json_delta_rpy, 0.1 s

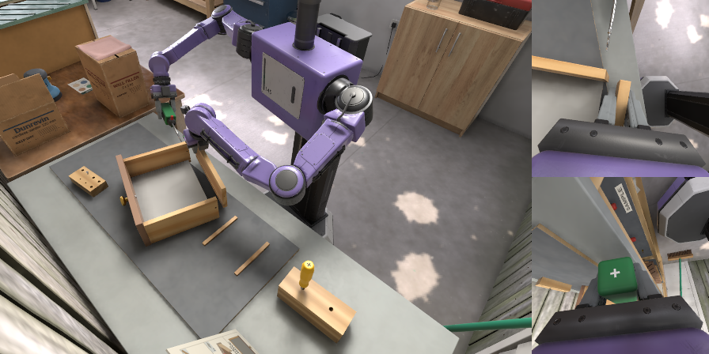R 376 -419 813, 27 53 -80, -96 18 -21, 46. L 387 -129 853, -7 -42 -91, -98 18 0, 19. Base. Camera 734 663 1624, -44 -52 -74, -79 61 4

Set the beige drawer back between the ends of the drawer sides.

{"right": {"grip": 0.38}, "left": {"position": {"x": 1.9, "y": -0.4, "z": -3.3}, "rotation": {"roll": -0.2, "pitch": 0.2, "yaw": -0.5}, "grip": 0.00}}
